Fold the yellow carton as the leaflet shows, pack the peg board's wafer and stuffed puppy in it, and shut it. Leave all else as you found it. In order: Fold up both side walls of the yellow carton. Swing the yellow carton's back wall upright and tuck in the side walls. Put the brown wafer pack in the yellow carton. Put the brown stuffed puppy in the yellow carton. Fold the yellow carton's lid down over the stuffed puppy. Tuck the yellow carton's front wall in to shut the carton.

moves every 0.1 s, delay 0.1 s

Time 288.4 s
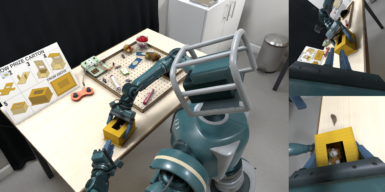C544 R466729426468577445413500550094e541674503 L463709400509518598535592481017e471671278

R500506500
R500506500
R500506500
hold
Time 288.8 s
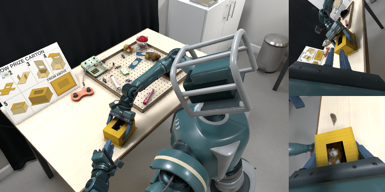C544 R465730426468578446413500550094e541674502 L463709400509518598535592481017e471671278

hold
R501505500498500501516 L499499499500500500540
L498498498501500501540
R501503500 L497496497502500503540
R501500500e503498502 L496493495502500504539
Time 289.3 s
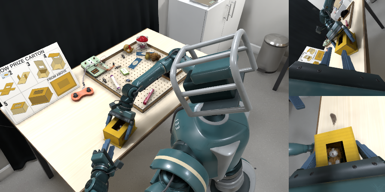C544 R466730426468577445413500550110e541674502 L462708398508516598532593482044e472671277

R502489502 L495490492503500505500
R503476504500499500500 L494488491504500507500
R505463509503500498500 L494488490504500508500
R508459515507500496500 L494488490504500507500
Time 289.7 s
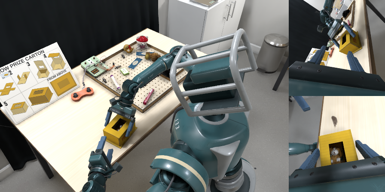C544 R467718429470580448413500550110e543669504 L460703394507512599523597487069e477670273

R512460520511500494500 L494489491504500506500
R513466522513500492500 L494490492504500506500
R510477517510500493500 L496493495503500504500
R506488511506500496500 L498496497502500502500
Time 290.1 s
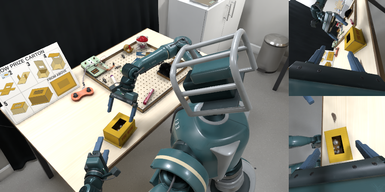C544 R472706437477589460413500550110e545657504 L458699391506508600516598492069e480670271

R504493508505500497500 L499497498502500502500
R503495506504500498500 L499498498
hold
L500500500
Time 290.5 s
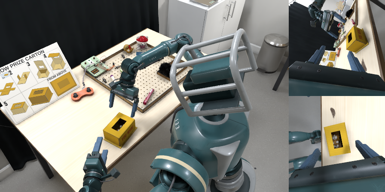C544 R473704439479591465413500550110e545654503 L457698391506506600514599493069e481670270

hold
R500500500
hold
hold
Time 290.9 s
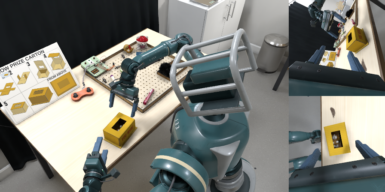C544 R473704439479591465413500550110e545654503 L457698391506506600514599493069e481670270

hold
hold
hold
hold
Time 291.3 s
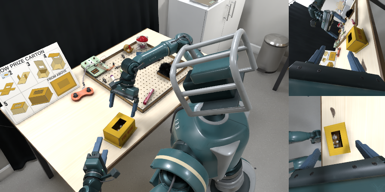C544 R473704439479591465413500550110e545654503 L457698391506506600514599493069e481670270

done
